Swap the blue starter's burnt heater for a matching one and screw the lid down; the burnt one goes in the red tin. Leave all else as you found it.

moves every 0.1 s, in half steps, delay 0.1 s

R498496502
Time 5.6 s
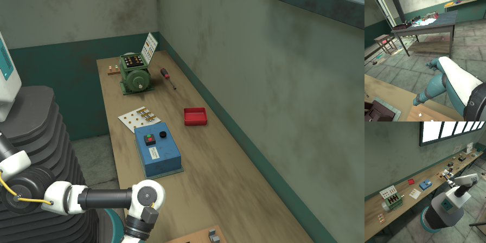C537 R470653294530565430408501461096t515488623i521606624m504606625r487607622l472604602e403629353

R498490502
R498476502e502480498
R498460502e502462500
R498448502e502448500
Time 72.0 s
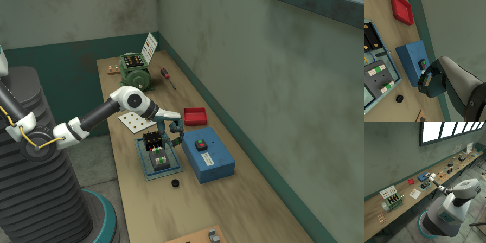C537 R495651420532587463576499565019t515523624i514570625m506544563r490543556l478542551e390629396

R537496488496488496500
R514498497
hold
hold
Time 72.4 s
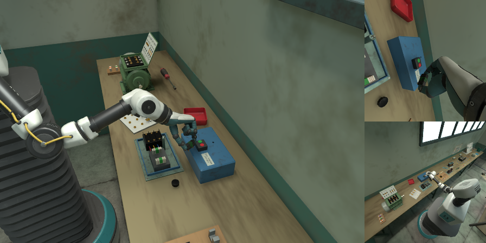C537 R505651417538585464569500572019t515523624i514570625m506544563r490543556l478542551e396625394

hold
hold
B501500501
B505504510
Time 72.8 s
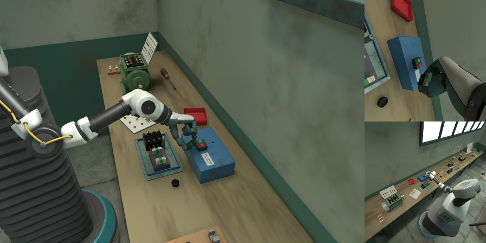C537 R504651417538585464569500572019t515523624i514570625m506544563r490543556l478542551e396625394

B513510526
R500496506t503538485 B523518544
B530524558
B534527566
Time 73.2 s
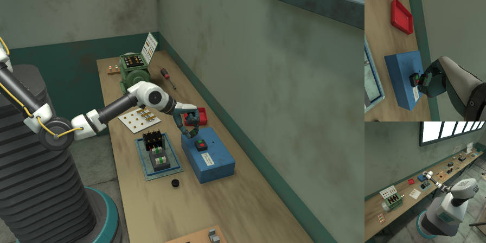C537 R509651439541585468562499578019t515523624i514570625m506544563r490543556l478542551e402625405

B534527567
B532525562
B526520550
B517513534
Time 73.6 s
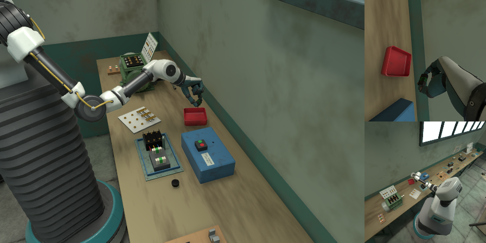C537 R515651491546585475547500588019t515523624i514570625m506544563r490543556l478542551e416625436

B507506515
hold
hold
hold
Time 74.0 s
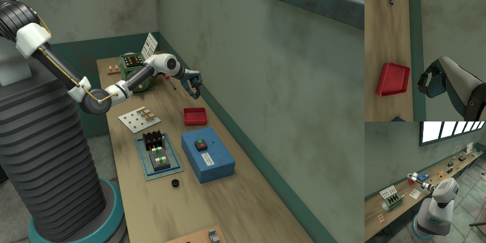C537 R514651500547585477544500590019t515523624i514570625m506544563r490543556l478542551e419625445

hold
hold
hold
hold
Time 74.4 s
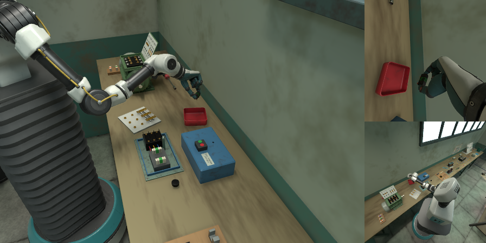C537 R515651501547585477544500590019t515523624i514570625m506544563r490543556l478542551e419625446

hold
hold
R496514498t502532489i506469488
R496536498t501527492i505473491
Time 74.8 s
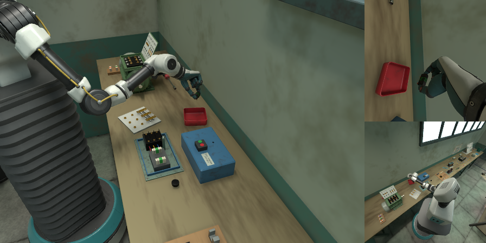C537 R515651501547585477544500590019t515523624i514570625m506544563r490543556l478542551e419625446

R496568496t500524493i504477492
R498584494t501521495i504479494
R498588492t502519495i502481494
R496578496t503518496i502483496
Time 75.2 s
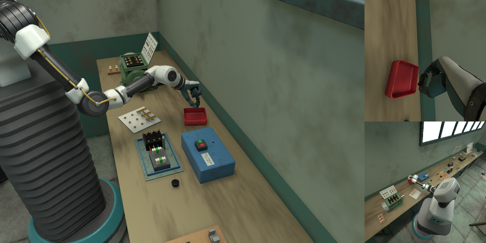C537 R515665499547585477544500590019t512522624i516570625m506544563r490543556l478542551e416627447

R496556498i502484496
R496538500t503517496
R498522500t503516496i502485496
R498516500i501485496
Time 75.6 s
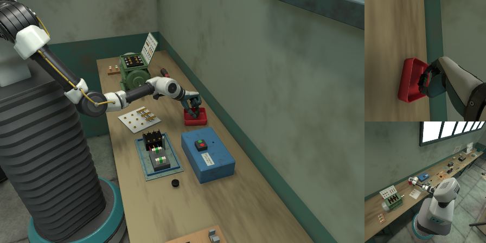C537 R514677499547585477544500590020t513522624i516570625m506544563r490543556l478542551e414628449

R498506500t502515497
hold
hold
Rt502512498i502489498
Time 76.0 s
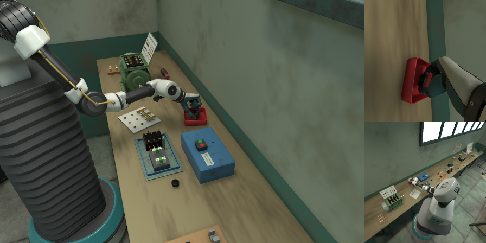C537 R514679499547585477544500590020t514522624i515570625m506544563r490543556l478542551e413629450

Rt501505499i501496499
Rt500499500i500501500
Rt500497500i500503500
Rt500495500i500504500
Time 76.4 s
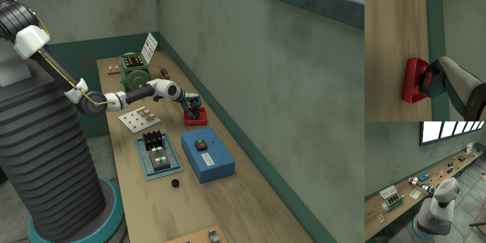C537 R514679499547585477544500590022t514521624i515572625m506544563r490543556l478542551e413629450

Rt501492500i500509500m500499505r500499502l500500502
Rt501494500i500507500m500498507r500498506l500499503
Rt501497500m500499507r500499504l501497504
Ri499500500m500500506l501498505
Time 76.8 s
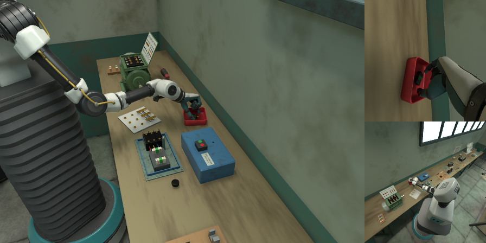C537 R514679499547585477544500590033t515513624i516580625m506543569r490541560l478541553e413629450

R498494502m500501504r500500502l500500503
Rl500500503
R498488502r500500502
R498480500m500500501r500500502
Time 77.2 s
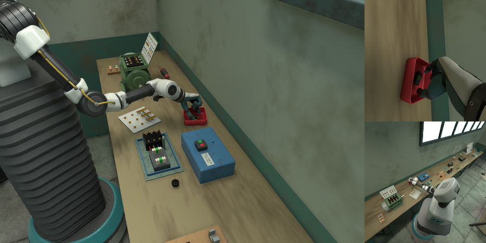C537 R514679499547585477544500590033t515513624i515579625m506544573r490541562l478539558e413629450

R498462498r500500502l501500501
R498444498502498502500r500500502
R498418500506496504500
R498398500508494506500r500499501
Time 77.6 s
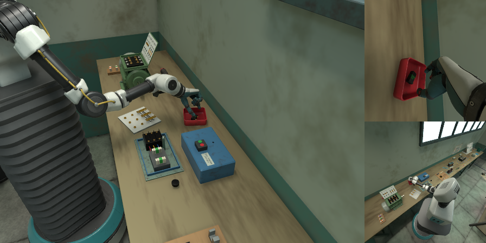C537 R515671499547586478543499590033t515513624i515579625m506543574r490541565l479539559e414628448

R498384498510494507500r500499501
R498378498512494509500
R498376498512494509500
R496376500512494509500
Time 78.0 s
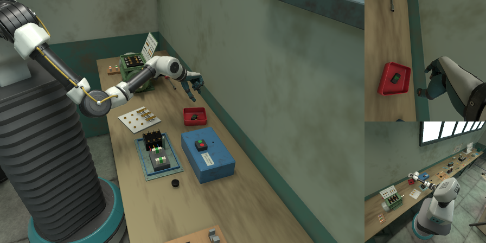C537 R514648499543589487539495592033t515513624i515579625m506543574r490540566l479539559e421623439

R480382505511492511500
R457394510513492511500
R429420518515492511500
R405448523513492511500
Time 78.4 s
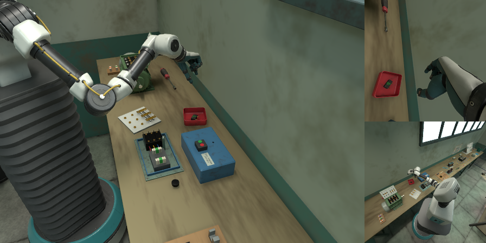C537 R509627500538592496535489593033t515513624i515579625m506543574r490540566l479539559e429613430

R388472528513492511500
R384488530511494511500
R386496530511494511500
R386500532512494509500
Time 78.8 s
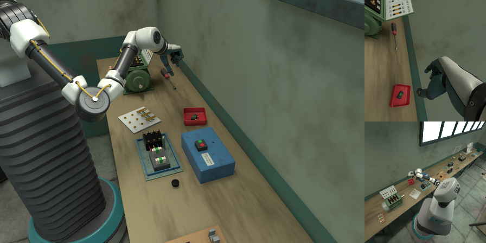C537 R488622506532595506532483593033t515513624i515579625m506543574r490540566l479539559e427611420

R386500532512492509500
R392498530512494509500
R413498525508494506500
R437498519506496506500
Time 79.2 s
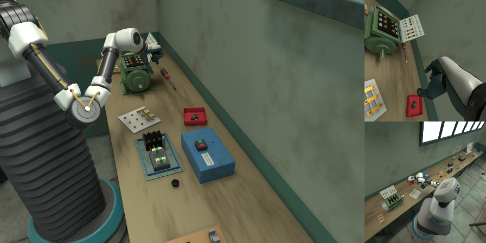C537 R466622512526595515528477593033t515513624i515579625m506543574r490540566l479539559e418618419

R463498512
hold
R498498504
hold
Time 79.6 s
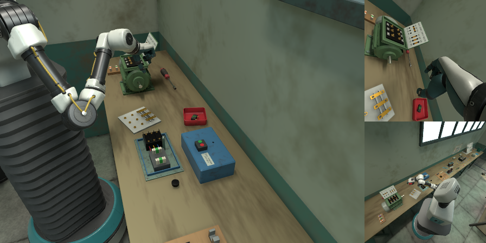C537 R459622514524596517528476593033t515513624i515579625m506543574r490540566l479539559e412624423

hold
hold
hold
R498498506
hold
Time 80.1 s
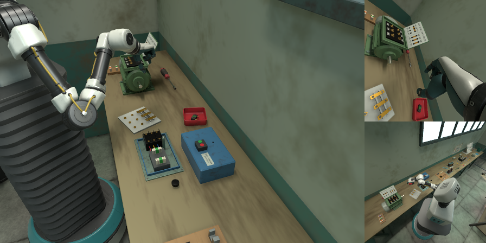C537 R459622514524596517528476593033t515513624i515579625m506543574r490540566l479539559e412624424

hold
hold
B501502503
B502511514
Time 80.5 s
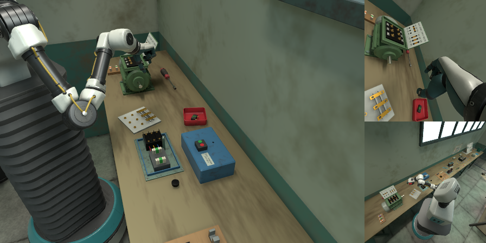C537 R460622514524596517528476593033t515513624i515579625m506543574r490540566l479539559e412625425

B503523531
B505536548
B506545561
B507552569
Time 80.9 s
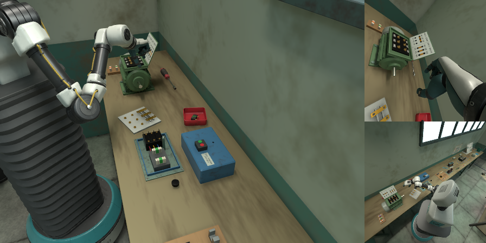C537 R449622533522596520518476595033t515513624i515579625m506543574r490540566l479539559e409626438

B506553572
B506551569
B506546563
B505537551
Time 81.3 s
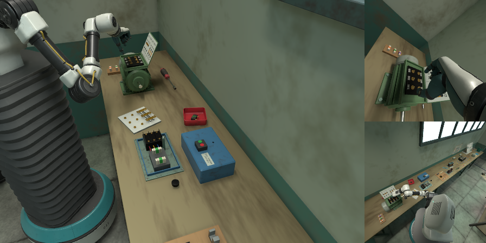C537 R421622573518596523499477597033t515513624i515579625m506544574r490540566l479539559e403625469

B503524534
R502498496 B501512517
hold
hold
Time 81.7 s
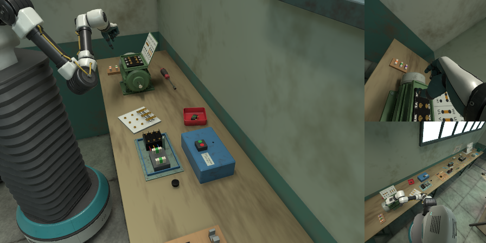C537 R406622586516596525490477597033t515513624i515579625m506544574r490540566l479539559e397624484

hold
hold
hold
hold
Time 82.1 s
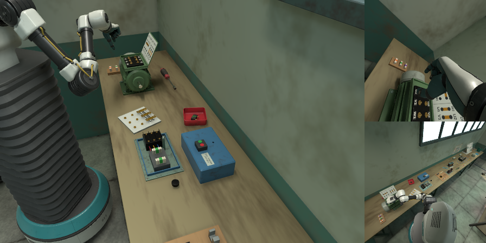C537 R408622585516596525491476597033t515513624i515579625m506544574r490540566l479539559e397625484

hold
hold
hold
hold
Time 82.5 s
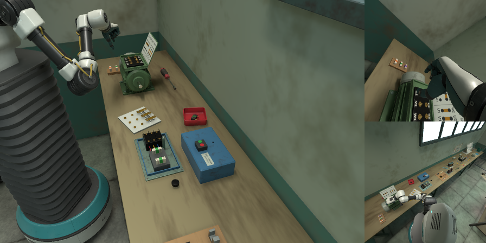C537 R407622585516596525491476597033t515513624i515579625m506544574r490540566l479539559e396625484

R493504518498498500500
R486512537494496500500
R479524563492492502500
R476532581488488501500
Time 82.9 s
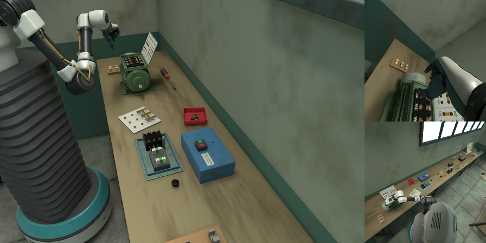C537 R406624589515596523489478597033t515513624i515579625m506544574r490540566l479539559e391629491

R473538593486486501500
R471538597484486499500
R469538597484486499500
R469538595486486501500
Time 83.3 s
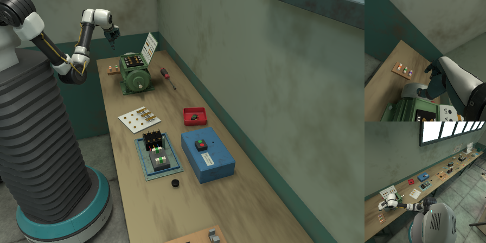C537 R401632608512598515480488597033t515513624i515579625m506544574r490540566l479539559e372633518

R469540595486486501500
R471544593486486499500
R476558579490488499500
R483574557494492500500
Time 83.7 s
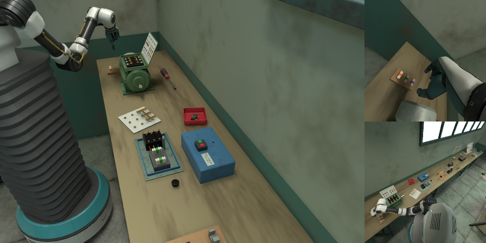C537 R395641626510599505470498595033t515513624i515579625m506544574r490540566l479539559e364625538

R491588528
R496590508500500500500
R500574496
R500554496
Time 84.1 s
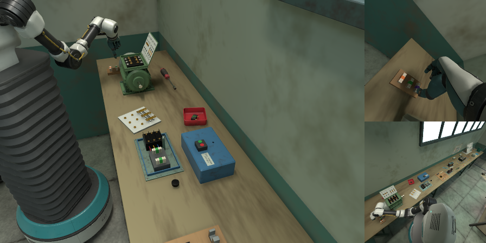C537 R394659632509600503467500594033t515513624i515579625m506544574r490540566l479539559e362624541

R498526498
hold
R498496500
hold
hold
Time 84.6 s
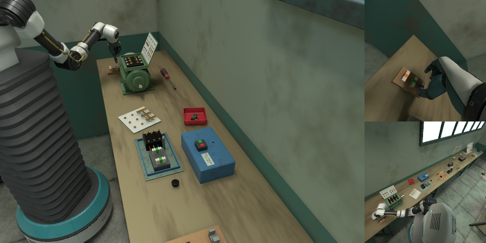C537 R394664632509600503468500595033t515513624i515579625m506544574r490540566l479539559e362625540

hold
hold
R500496496
hold
R498496496
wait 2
R496510500
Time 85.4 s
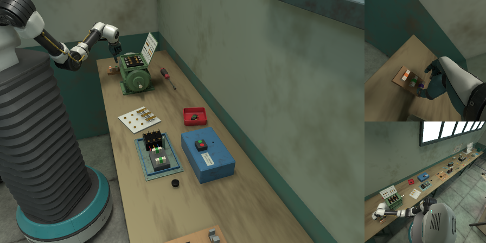C537 R394664631509600504468500595033t515513624i515579625m506544574r490540566l479539559e362625539

R494524498500502500500
R494540498500504500500
R494546496
R494540498
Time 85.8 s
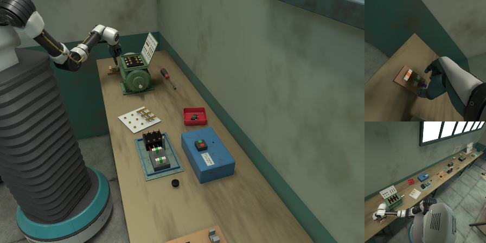C537 R394669631509600503469500595033t515513624i515579625m506544574r490540566l479539559e361625539

R496530498
R498520500
R498516498
hold
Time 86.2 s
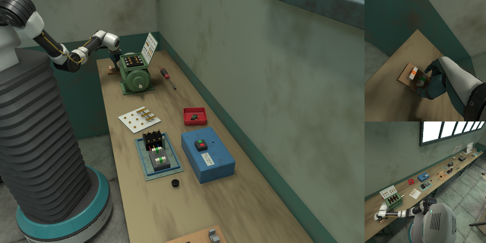C537 R393676631509600503469500595033t515513624i515579625m506544574r490540566l479539559e361626538

R498500500
hold
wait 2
Rt500505500i500495500
hold
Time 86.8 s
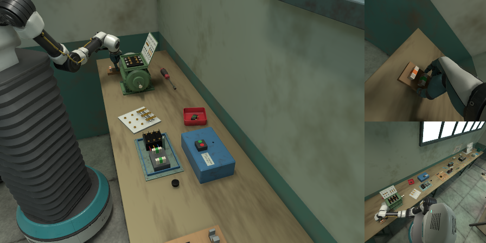C537 R393677631509600503469500595033t515513624i515579625m506544574r490540566l479539559e361626538

Rt500505500i501495500
Rt500504500i500494500
Rt500504500
Rt500504500i500495500
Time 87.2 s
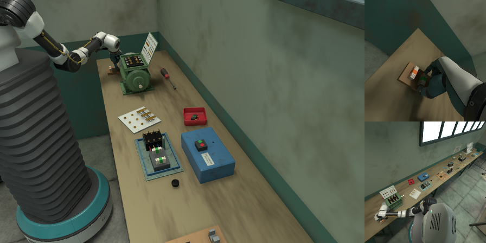C537 R393677631509600503469500595024t515519624i515573626m506543574r490540566l479539559e361626538

Rt500501500i500500499
Rt501513497i502485496m500500499r500500499l500500499
Rt502528492i504472491m500500497r500500497l500500497
Rt504538485i506463484
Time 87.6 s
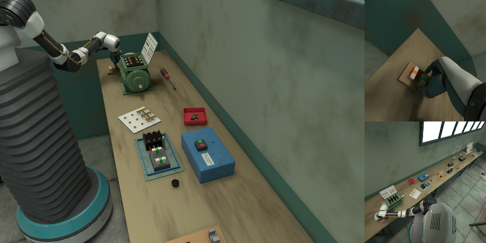C537 R393677631509600503469500595021t515521624i515570625m506543574r490540566l479539559e361626538

R496492498m500500497r500500497l501500497
R496484498t504538485i506463484m500500497r500500497
R498474498m500500497r500500497l501501498
R498466500m500500497r500500497l500500498
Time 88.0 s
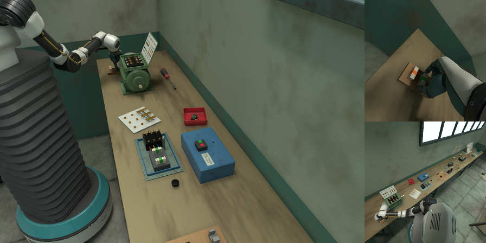C537 R393676631509600503469500595018t516523624i515569625m506544570r490540562l479539555e361626538

R498452500500502500500
R498434500500506502500m500500497r500501497l500500498
R498414500498510504500
R498398500498510504500m500500497
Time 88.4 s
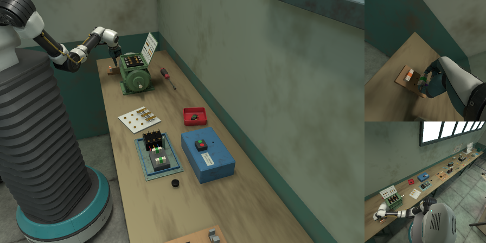C537 R393668631509600503471499596018t516523624i515570625m506544567r491540558l479540553e361626538

R498390494498512504500m500501498r499501499l500501499
R499388486498512504500
R500398466500514506500
R499418438498514508500m500501499r500501499l500501499
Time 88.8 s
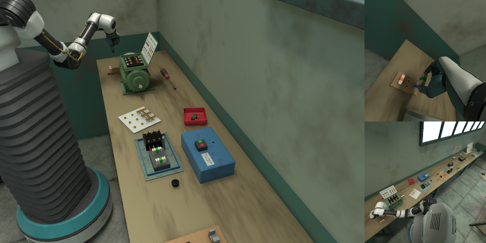C537 R393647630506600502479500598018t516523624i515570625m506544564r490541557l479541552e360624541

R501446412498516508500
R501472398498514506500
R500492392502514504500
R498498392508516500500
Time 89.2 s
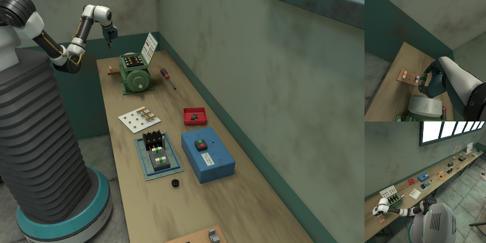C537 R393636615502600501489499599019t516523624i515570625m506545563r490542556l478542551e362628534

R497500398514518497500
R497500402520522493500
R497500408524522491500
R495500410526522491500
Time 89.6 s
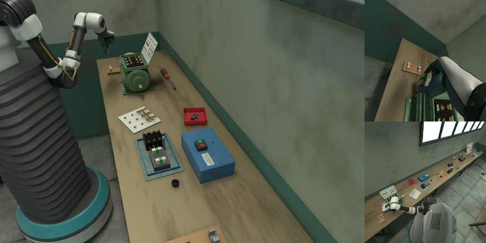C537 R394636595504599510502490599019t516523624i515570625m506545563r490542556l478542551e360637512

R496498422522520491500
R497498442516514493500
R498498466510508497500
R499500488504504498500
